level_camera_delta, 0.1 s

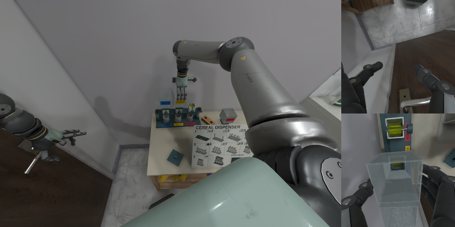R 68 509 637, -1 100 1, 8 1 -100, 83, tips 0 -54 145, 23 47 147, 0 47 147, -23 47 147. L -510 533 233, 0 100 0, -30 0 -95, 60, tips 0 40 145, 23 -103 129, 0 -38 147, -23 -102 129. Base. Head -25 48. Camera 810, 0 75 67, 100 0 0

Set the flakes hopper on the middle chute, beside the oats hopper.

R500504500500500500485t500524499i500487500m500487500r500487500 L500500500500500500501t500500500i500501501m500500500r500500500 B500500500 E501500
